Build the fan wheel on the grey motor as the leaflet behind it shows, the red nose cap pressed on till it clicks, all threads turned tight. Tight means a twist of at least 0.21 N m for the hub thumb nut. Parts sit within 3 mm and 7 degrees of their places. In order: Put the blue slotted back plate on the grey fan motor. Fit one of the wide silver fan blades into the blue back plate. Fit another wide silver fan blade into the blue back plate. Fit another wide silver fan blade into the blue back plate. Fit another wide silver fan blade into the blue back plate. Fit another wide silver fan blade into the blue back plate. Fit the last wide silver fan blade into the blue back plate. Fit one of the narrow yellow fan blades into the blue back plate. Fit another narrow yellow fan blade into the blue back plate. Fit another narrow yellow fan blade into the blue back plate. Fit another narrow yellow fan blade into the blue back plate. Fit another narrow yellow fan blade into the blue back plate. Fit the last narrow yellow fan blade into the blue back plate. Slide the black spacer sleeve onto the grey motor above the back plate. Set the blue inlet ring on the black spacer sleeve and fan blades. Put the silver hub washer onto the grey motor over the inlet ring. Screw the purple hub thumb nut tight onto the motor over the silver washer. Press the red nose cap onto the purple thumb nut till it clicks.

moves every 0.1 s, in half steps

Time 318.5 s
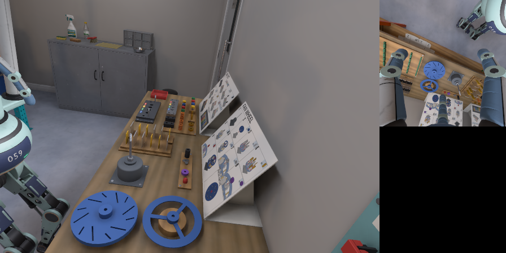C528 R404551347501600499513500599142t500418647i571541647m429541647e345477410

hold
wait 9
B505500500
B517502500
B532504500
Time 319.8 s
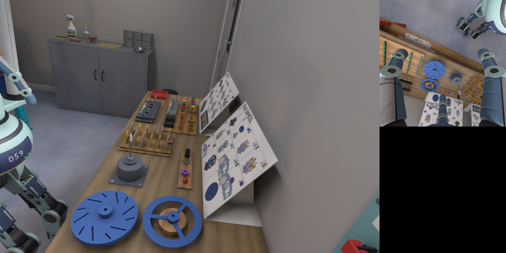C528 R405550346501600499513500599142t500418647i571541647m429541647e348477410

B545505500
B552505500
B554505501
B550505501
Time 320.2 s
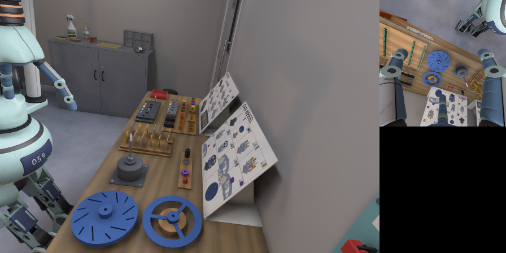C528 R429551346501600499513500599142t500418647i571541647m429541647e370477410

B540504500
B526503500
hold
hold
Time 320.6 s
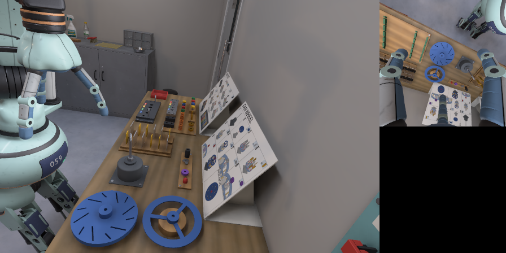C528 R442551346500600499513501599142t500418647i571541647m429541647e383477409

hold
hold
hold
hold
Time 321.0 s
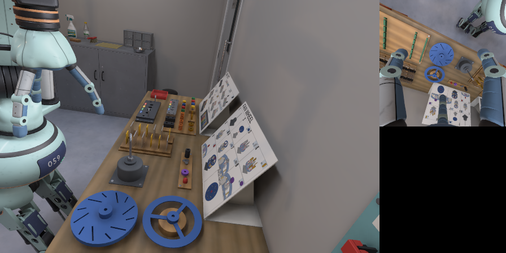C528 R440551346501600499513501599142t500418647i571541647m429541647e382477409

hold
hold
hold
hold
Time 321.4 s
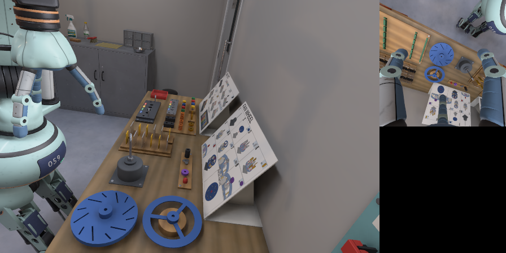C528 R440551346501600499513500599142t500418647i571541647m429541647e382477409

R504508502t500512500i490494500m510494500
R507520502
R514536503t500511500i491495500m509495500
R522552506t500507499i491495499m509495499
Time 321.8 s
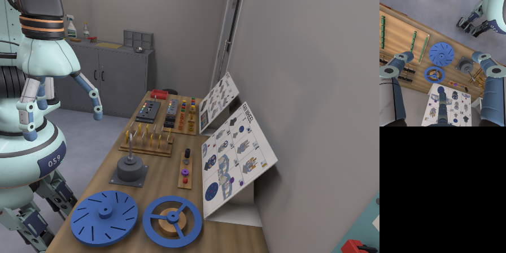C528 R442555346501600499513501599124t500430647i561535647m439535647e383477408

R530570508t500506500i491495500m509495500
R534582509t500505500i491495500m509495500
R534588509t500506500i490494500m510494500
R531586509t500507500i490494500m510494500
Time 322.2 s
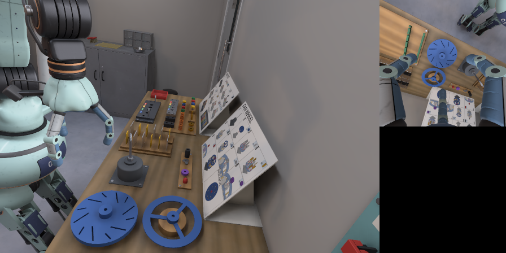C528 R449572348500600500513500599104t500437647i551529647m449529647e389480404

R530582508t500508500i490494500m510494500
R528582509500500500500t500508500i490494500m510494500
R525580506t500508500i490494500m510494500
R522578506t500508500i491495500m509495500
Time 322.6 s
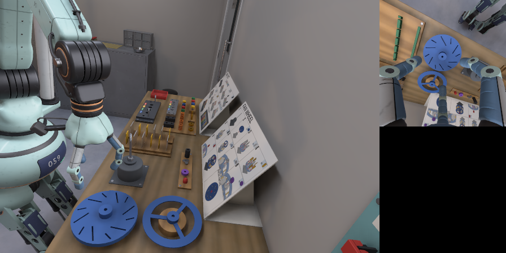C528 R455590350500600500513500599079t500447647i539522647m461522647e398484398

R518576505t500508500i495498500m505498500
R515572505t500511500i497498500m503498500
R513570505t500502500i496498499m504498499
R510568504t500511498i484491495m516491495
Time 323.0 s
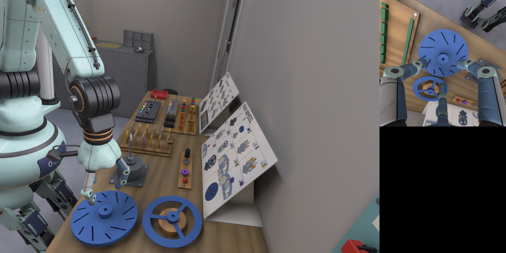C528 R459607351500600500513500599064t500457647i533519647m467519647e406490393

R506558503t500503499i497498499m503498499
R503544500t500514497i488493496m512493496
R500530500t500500501i508505502m492505502
R500520500t500499501
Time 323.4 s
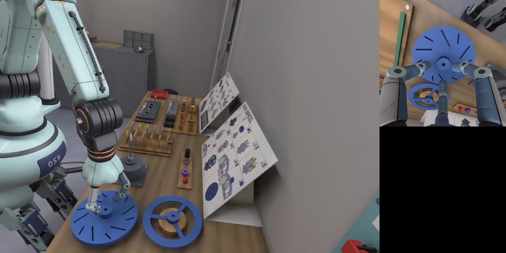C528 R460617351500600500513500599043t500466645i524514644m476514644e411494390

hold
hold
hold
hold
hold
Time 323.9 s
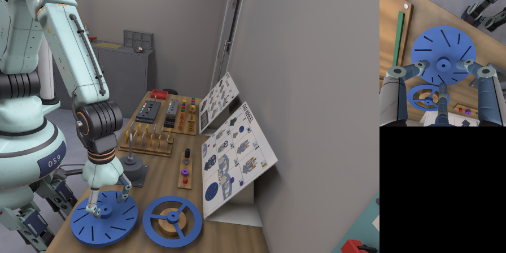C528 R460618351500600500513500599060t500462646i533519646m467519646e412494389

R501510501t500505500i496498500m504498500
R500518503
R500526503i496497500m504497500
R500530503t500505500i497497500m503497500
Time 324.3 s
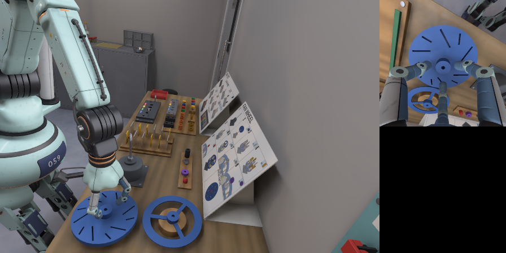C528 R460622352500600500513500599052t500466646i529517646m471517646e413496388

R499528501499500499500t500505500i497498500m503498500
R500522500i496498500m504498500
R500514500t500505500i496498500m504498500
R500510500t500504500
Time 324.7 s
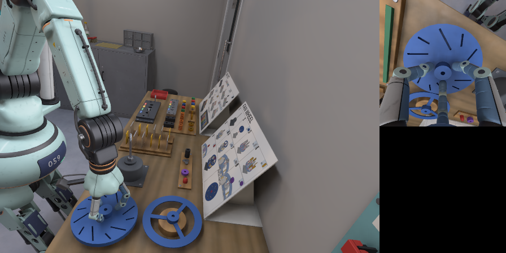C528 R460626352501600499513501599044t500471646i526515646m474515646e416498387

Rt500504500i496498500m504498500
Rt500504500i497498500
Rt500504500i497498500m504498500
Rt500499500i496498500m503498500
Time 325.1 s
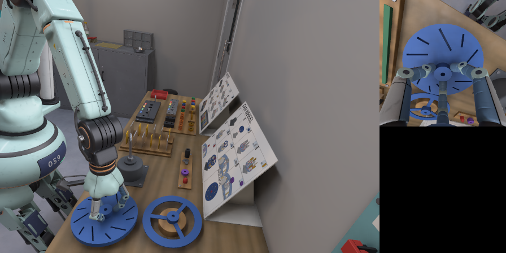C528 R460627352501600499513501599034t500476647i522513646m478513646e416498387

Rt500499500m503498500
Ri501500500m504498500
Rt500505498i495497498m505497498
Rt500514494i484491492m515491492
Rt500514495i483491492m515491492
Rt500515494i481489490m518490490
Rt500517493i478488488m521488488
R500498500t500518491i477487486m523487486
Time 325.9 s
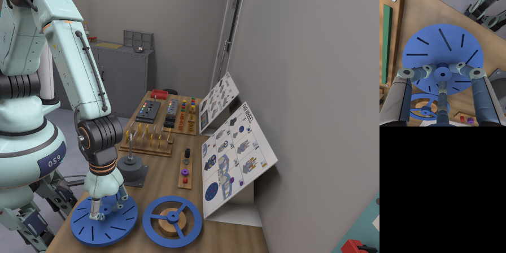C528 R460627352501600499513501599028t500477646i519511646m481511646e416498387

R500490500i477487487
R501476501
R501454501t500521490i474486484m526485483
R501432507t500523488i471484481m529483480
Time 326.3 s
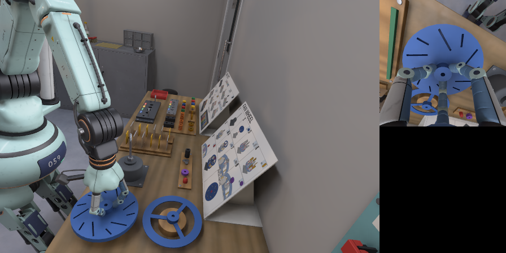C528 R460621352501600499513501599028t500478646i519511646m481511646e414496388

R501408518t500525486i468483478m531482477
R502396534
R504396551
R506402567
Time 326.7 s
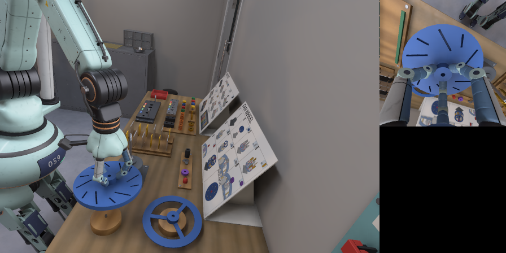C528 R461600361501600499513501599027t500478645i519511646m481511646e404487398

R507408577
R507418585
R506428594501500501500
R508438598
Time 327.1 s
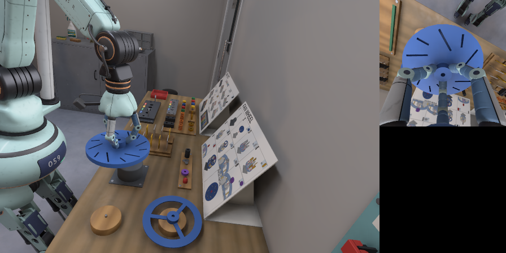C528 R462584380501600499513501599027t500478645i519511646m481511646e393480410

R508452598
R509466596
R507488585
R505506569501498501500
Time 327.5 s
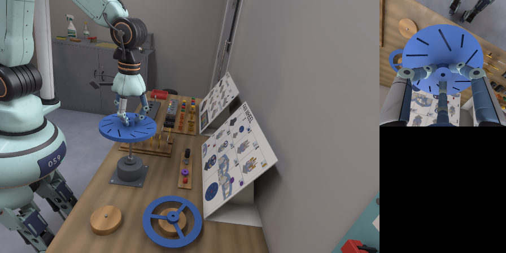C528 R463579400501600499513501599027t500479645i519511646m481511646e387478415

R505522545
R502532523
R500526508
R500514503t500524487i468484478
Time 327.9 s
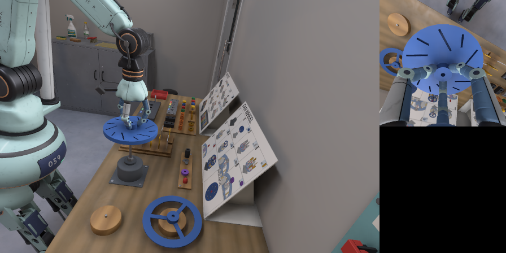C528 R464585405500600499512501599027t500479645i519511646m481511646e390479416

R500504500
hold
hold
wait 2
R497498500
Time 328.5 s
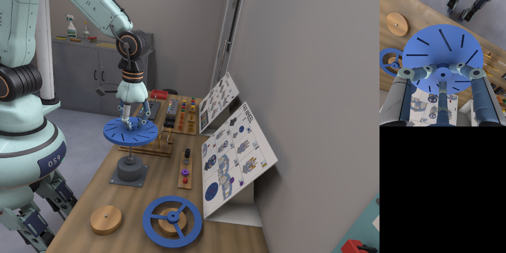C528 R464586404500600499512501599027t500479645i519511646m481511646e391479416

R496500498500502497500
R496502498
R496500498501500499500
R497502500
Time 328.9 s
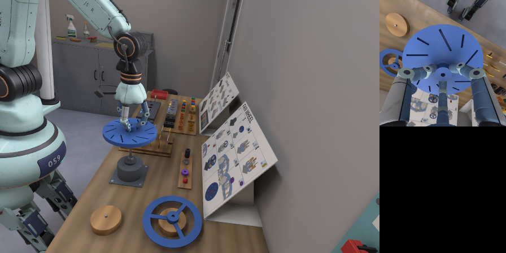C528 R463587404501600500513500599027t500479645i519511646m481511646e390479416

R500502500
R500504500
R500506500
R500506500
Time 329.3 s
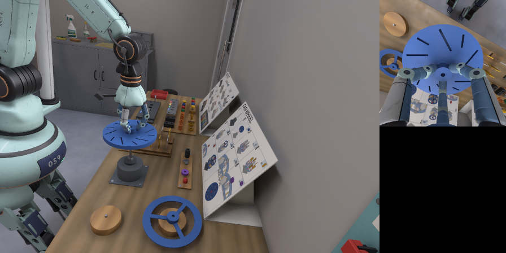C528 R463589404501600500513500599027t500479645i519511646m481511646e391479415

hold
hold
hold
hold
R499508501t499524488i468485478m532483477
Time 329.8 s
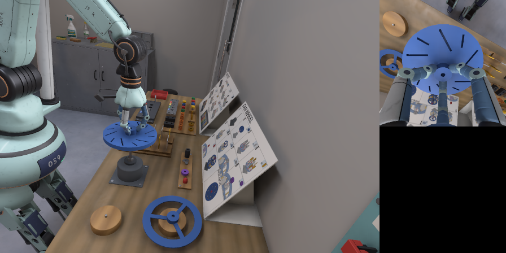C528 R464590404501600500513500599027t500479645i519511646m481511646e392479415

R497526500
R499548499
R500564500
R500568500
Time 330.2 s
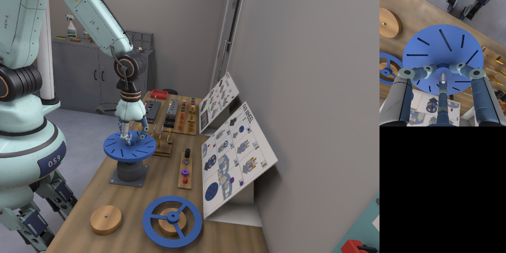C528 R464603404501600500513500599027t500479646i519512646m481512646e398482414

R499562499
R499544499
R500524500
R500506500
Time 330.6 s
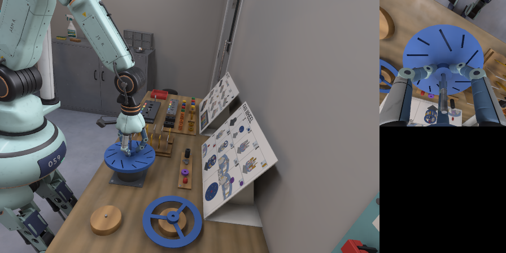C528 R464612404501600500513500599027t500479646i519512646m481512646e406485413

hold
hold
R499496499
R499498499499498501500
R500500500
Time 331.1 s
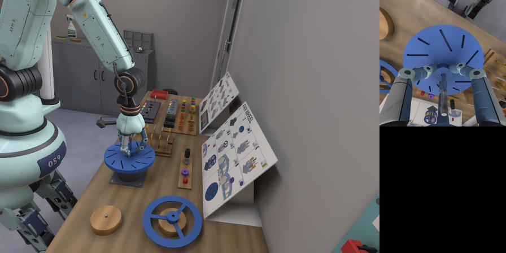C528 R463613404501600500512500599027t500479645i518512646m481512646e406485413

R500502500
R499504499
R499506499
R500506500t499522488i468484477
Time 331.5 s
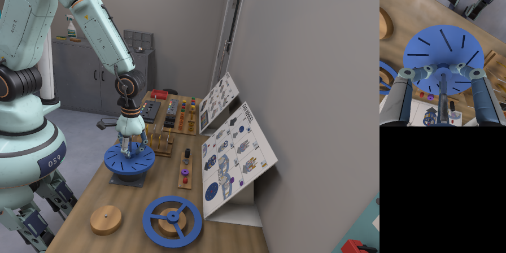C528 R463615404501600499512500599027t500479645i518512646m481512646e408486413

R500506500
R499504499
R499504499
R500504500
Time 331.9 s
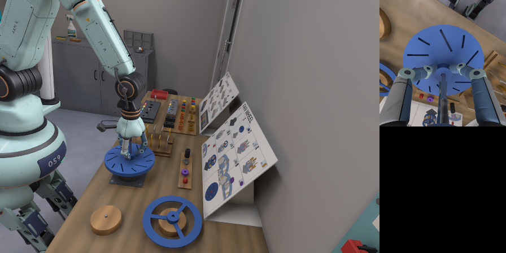C528 R464616404501600499512500599027t500479645i518512646m481512646e409487413

R500496500
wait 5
R499496499t499521489i469485479m531484479
R499500499t499511495i484492492m516492492
R499498499t500499500i500500501m501500500
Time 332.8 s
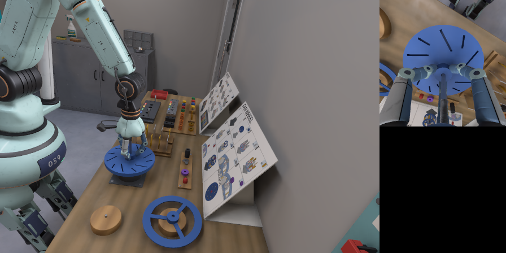C528 R463616404501600499512501599028t500479645i518512646m481512646e409487413

Rt500497500i502501500m498501500
R500496500t500496500i503502500m497501500
R500484500t500497500
R500468500i502501500
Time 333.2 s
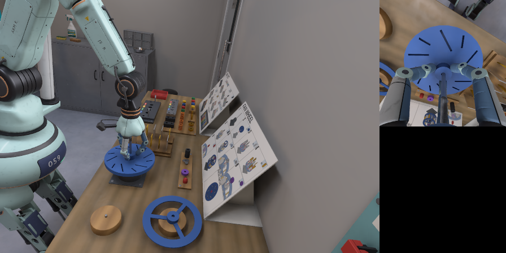C528 R463615404501600499512501599035t500475646i521514646m477513646e407486413

R500442500t500498500m499501500
R500416500t500498500i502500500m499501500
R498400507500492500500t500498500i502500500m498501500
R498396518500482500500t500498501i502500500
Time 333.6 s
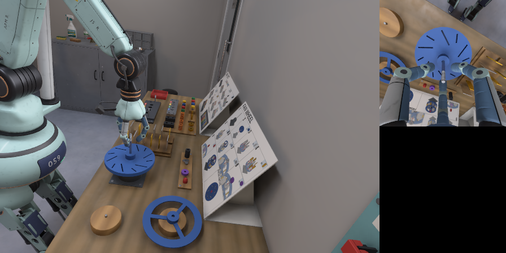C528 R463598404501600499509501600039t500473646i523514646m476514646e396481415

R495416544500456503500
R491444569500428503500
R488480592501404501500
R488506603501392501500
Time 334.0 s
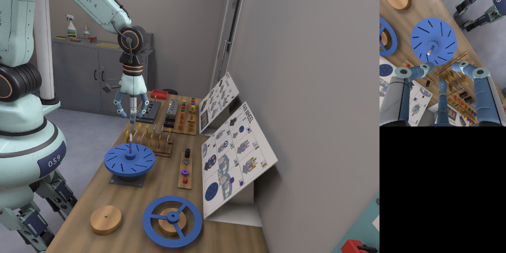C528 R461585418501600499461501592041t500472647i524515646m475515646e386478418

R486530607501388501500
R485550606501388501500
R486564596501400501500
R488572583503414503500
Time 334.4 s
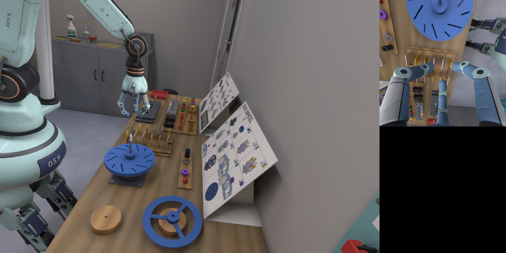C528 R458594441500600499406501534041t500472647i524515646m475515646e391479423

R492570558503440500500
R495564532503466500500
R498548513503486500500
R500530503
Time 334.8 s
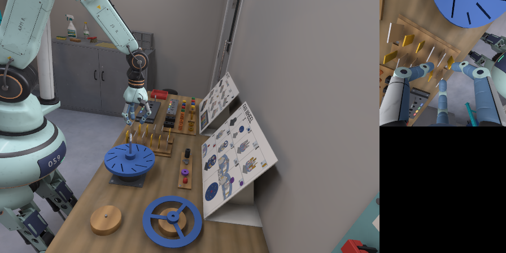C528 R457607450500600499400500503041t500472647i524515646m475515646e401483428

R500514500
R499504499500500500500
hold
R500500500
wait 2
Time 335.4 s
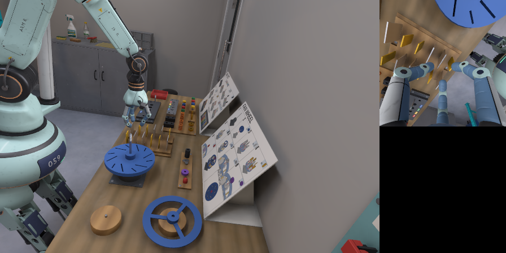C528 R457609450500600500400500503041t500472647i524515646m475515646e402483428

hold
R499504501t500511500i491494500m510494500
R499508501
R501512501501500499500t500503500i498499500m502499500
R501514501t500508497i490494496m510494496
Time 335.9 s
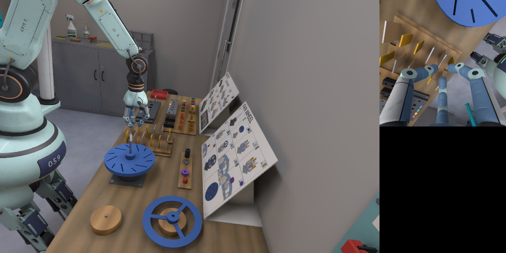C528 R457611450500600500400500503024t500481647i517510646m483510647e403484428

R499516501t500502500i497499500m502498500
R499516501t500510496i489493495m512493495
R500516500t500516492i481489488m519489488
R500516500t500498501i502501501m498501501
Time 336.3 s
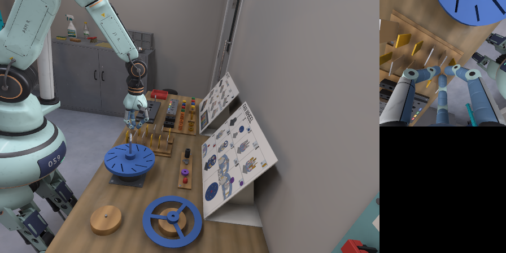C528 R457614450501600500400501503002t500490643i508504642m493504642e405485429

R500514500t500493504i507504505
R500512500
R500512500m496503503
R500512500i502501501
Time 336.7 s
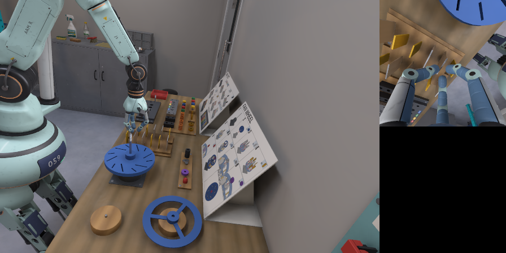C528 R457617450501600500400501503017t500483647i514508646m486508646e407486430

R500512500
R500512500
R500514500
R499516499
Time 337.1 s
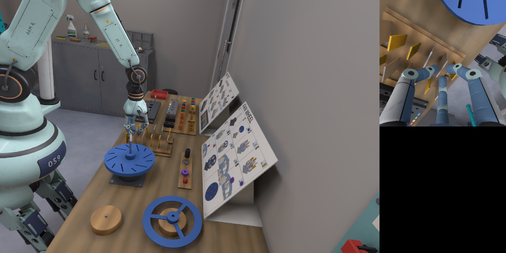C528 R457620450501600500400501503018t500483647i515508647m485509647e409487430

R499516499
R500516500
R500512500
R500506500
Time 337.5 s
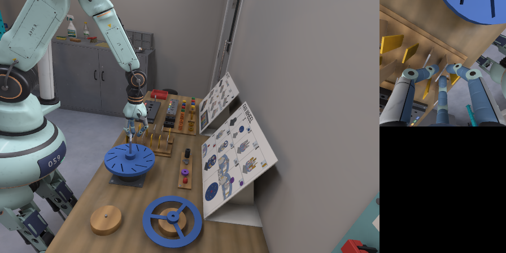C528 R457623450500600500400500503018t500483647i515508647m485509647e411489431

R500502500
hold
hold
R501502501499498499500t500506500i495498500m505497500
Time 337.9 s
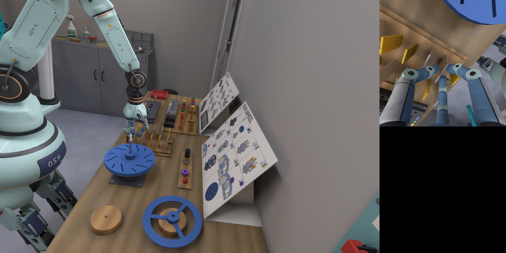C528 R457623450501600500400501503018t500483647i515508647m485508647e412489431

hold
Ri495497500m505497500
R501500499t500506500i495497500m505497500
Rt500506500i495497500m505497500
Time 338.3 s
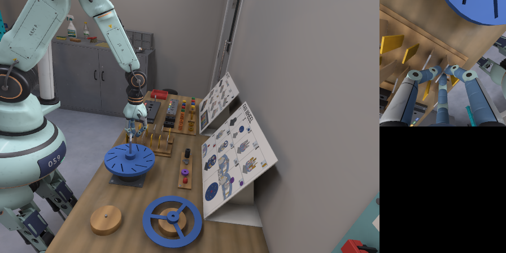C528 R457624450501600500400501502007t500489647i510506647m490506647e412489431

Rt500501499i495497499m501499499
Rt500503499i498498499m503498499
Rt500511494i489492492m512492492
Rt500519490i482488486m521487486
